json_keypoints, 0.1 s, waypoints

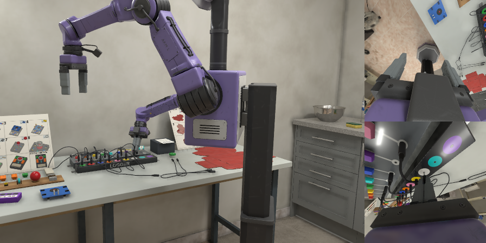R 554 -416 78, -1 55 -84, -100 0 1, 5. L 537 150 429, 0 0 -100, 0 -100 0, 94. Base. Camera -127 1146 503, 26 -95 -16, -97 -26 1
{"right": {"points": [555.2, -481.9, 178.7, 566.7, -416.3, 78.1, 541.4, -416.3, 78.4]}, "left": {"points": [536.8, 150.3, 548.7, 536.8, 93.4, 428.7, 536.8, 207.4, 428.8]}, "base": [0.0, 0.0, 0.000]}

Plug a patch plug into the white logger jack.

{"right": {"points": [554.8, -481.1, 172.8, 563.6, -415.5, 72.2, 543.5, -415.5, 72.4]}, "left": {"points": [536.7, 150.4, 548.8, 536.7, 93.5, 428.7, 536.6, 207.5, 428.9]}}
